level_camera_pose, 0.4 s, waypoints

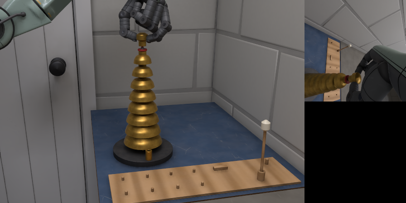R -25 111 757, -15 93 -34, 91 -1 -42, 11, tips 22 35 129, 24 75 130, 8 54 76, -14 52 68. Base. Camera 400, 0 32 95, 100 0 0
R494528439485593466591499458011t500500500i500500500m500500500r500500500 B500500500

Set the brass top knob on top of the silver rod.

R494528439485593465591500458012t500499500i499500500m500499501
